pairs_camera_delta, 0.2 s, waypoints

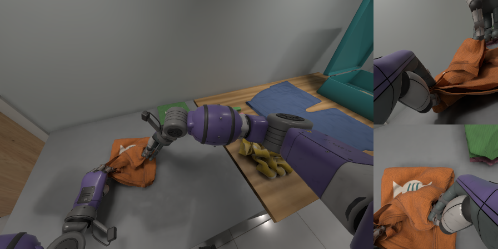R -162 119 483, -60 79 14, -3 -20 98, 0, tips 13 53 119, 21 54 125, 4 55 124, -13 51 122. L -283 185 465, -16 4 99, 4 100 -4, 0, tips 12 -44 122, 18 -57 126, 3 -57 126, -13 -50 122. Base. Head -11 47. Camera 1282, 0 -68 -73

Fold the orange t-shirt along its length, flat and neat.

R: position x=+5 y=+3 z=-8 rotation rx=-0.3 ry=+0.0 rz=+0.0 thumb thumb_x=+5 thumb_y=+16 thumb_z=-9 index index_x=-1 index_y=-16 index_z=-7 middle middle_x=+1 middle_y=-7 middle_z=-3 ring ring_x=+0 ring_y=+0 ring_z=+0 | L: thumb thumb_x=+8 thumb_y=-25 thumb_z=-13 index index_x=+2 index_y=+21 index_z=-9 middle middle_x=+2 middle_y=+11 middle_z=-5 | base forward=+0 left=+0 turn_left=+0.0 | head pan=+0.1 tilt=+0.0
